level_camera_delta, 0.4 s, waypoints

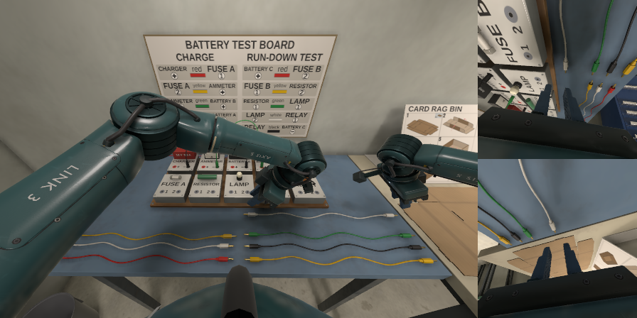R 479 385 297, 54 84 -1, 6 -3 100, 25. L 43 385 304, -49 85 19, -28 6 -96, 24. Base. Head 0 38. Camera 470, 0 62 79, 100 0 0

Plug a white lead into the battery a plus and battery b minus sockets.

R506539496494494485500 L506540494497509515500 B500500500 E500499
